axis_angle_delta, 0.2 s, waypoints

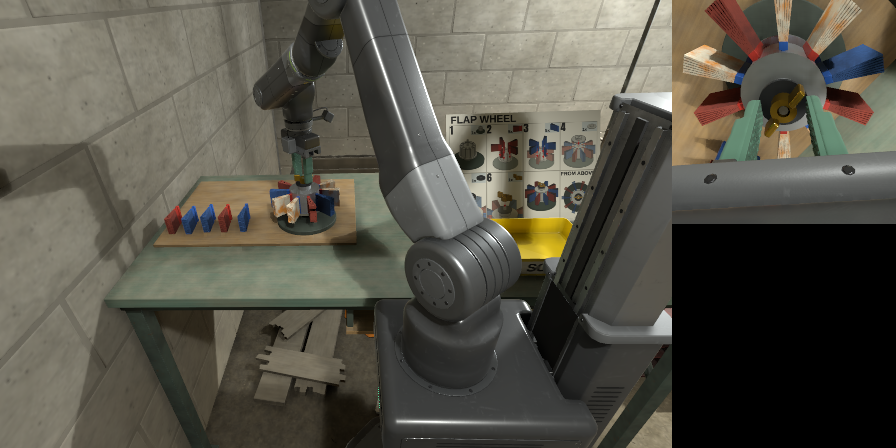R 343 -483 146, 0 0 -100, -66 75 0, 36. Base. Camera 214 399 558, 4 -84 -54, -100 -3 -3

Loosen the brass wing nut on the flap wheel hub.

position: 0.0 -0.1 -0.2
base: 0.0 0.0 0.0
